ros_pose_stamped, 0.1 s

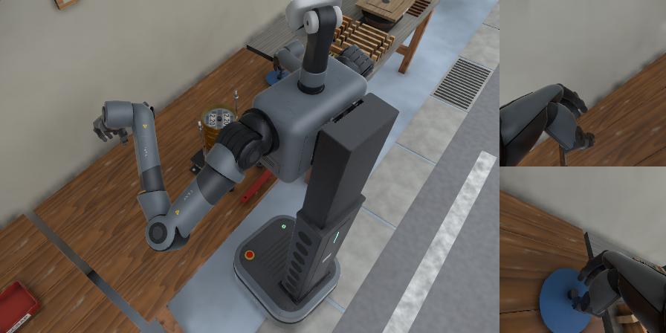R 611 -483 57, -1 -1 -100, 93 -36 -1, 31, tips 16 23 123, 26 70 125, 6 71 125, -15 71 121. L 492 393 341, 0 -1 -100, -99 -17 0, 40, tips 17 -18 123, 26 -75 125, 6 -75 124, -15 -76 121. Base. Camera -375 583 1274, 43 -38 -82, -66 -75 0
right_pose: {position: {x: 0.6106, y: -0.4831, z: 0.0567}, orientation: {x: 0.824, y: 0.566, z: -0.009, w: 0.002}}
right_gripper: {position: 0.0308}
right_thumb: {thumb_x: 0.0165, thumb_y: 0.0232, thumb_z: 0.1234}
right_index: {index_x: 0.0257, index_y: 0.0704, index_z: 0.1247}
right_middle: {middle_x: 0.0056, middle_y: 0.0707, middle_z: 0.1245}
right_ring: {ring_x: -0.0147, ring_y: 0.0712, ring_z: 0.1208}
left_pose: {position: {x: 0.4920, y: 0.3926, z: 0.3414}, orientation: {x: 0.765, y: -0.644, z: 0.003, w: 0.003}}
left_gripper: {position: 0.0403}
left_thumb: {thumb_x: 0.0168, thumb_y: -0.0184, thumb_z: 0.1234}
left_index: {index_x: 0.0261, index_y: -0.0751, index_z: 0.1247}
left_middle: {middle_x: 0.0056, middle_y: -0.0753, middle_z: 0.1244}
left_ring: {ring_x: -0.0151, ring_y: -0.0756, ring_z: 0.1212}
base: {forward: 0.0000, left: 0.0000, turn_left: 0.000}

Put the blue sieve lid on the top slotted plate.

right_pose: {position: {x: 0.6096, y: -0.4831, z: 0.0577}, orientation: {x: 0.824, y: 0.566, z: -0.007, w: 0.003}}
right_gripper: {position: 0.0312}
right_thumb: {thumb_x: 0.0166, thumb_y: 0.0231, thumb_z: 0.1234}
right_index: {index_x: 0.0252, index_y: 0.0710, index_z: 0.1247}
right_ring: {ring_x: -0.0143, ring_y: 0.0712, ring_z: 0.1208}
left_pose: {position: {x: 0.4903, y: 0.3926, z: 0.3421}, orientation: {x: 0.765, y: -0.644, z: 0.004, w: 0.002}}
left_gripper: {position: 0.0408}
left_thumb: {thumb_x: 0.0170, thumb_y: -0.0184, thumb_z: 0.1234}
left_index: {index_x: 0.0260, index_y: -0.0752, index_z: 0.1247}
left_middle: {middle_x: 0.0056, middle_y: -0.0752, middle_z: 0.1245}
left_ring: {ring_x: -0.0156, ring_y: -0.0759, ring_z: 0.1212}
base: {forward: -0.0004, left: 0.0000, turn_left: 0.000}
